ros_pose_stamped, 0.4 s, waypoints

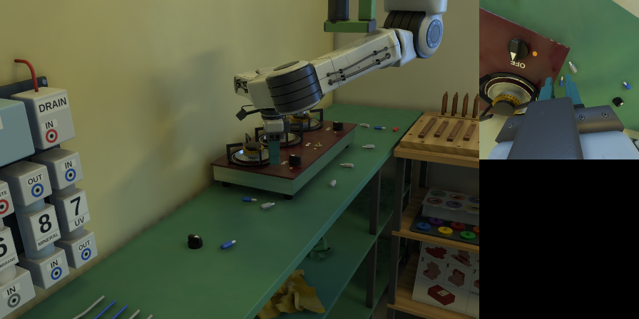R 675 68 138, 0 0 -100, -54 84 0, 25. Base. Camera 54 1236 658, 50 -79 -37, -86 -52 -6
pose: {position: {x: 0.6750, y: 0.0683, z: 0.1377}, orientation: {x: 0.282, y: -0.959, z: 0.001, w: 0.001}}
gripper: {position: 0.0247}
base: {forward: 0.0000, left: 0.0000, turn_left: 0.000}

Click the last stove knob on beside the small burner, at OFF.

pose: {position: {x: 0.6886, y: 0.1257, z: 0.1268}, orientation: {x: 0.541, y: -0.841, z: 0.000, w: -0.002}}
base: {forward: 0.0001, left: 0.0000, turn_left: 0.000}
